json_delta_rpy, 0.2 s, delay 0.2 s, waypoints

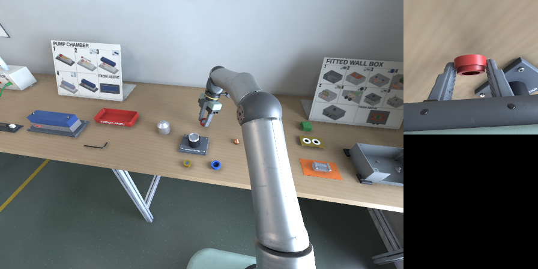R 633 259 43, -21 24 -95, -75 -66 0, 41. Base. Head 10 46. Camera 12 163 594, 69 12 -72, 17 -99 0

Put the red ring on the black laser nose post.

{"arm": {"position": {"x": 7.9, "y": -6.7, "z": 3.4}, "rotation": {"roll": -6.9, "pitch": -6.4, "yaw": -1.7}, "grip": 0.28}, "base": {"forward": 0.4, "left": 0.0, "turn_left": 0.0}, "head": {"pan": 0.0, "tilt": -0.5}}
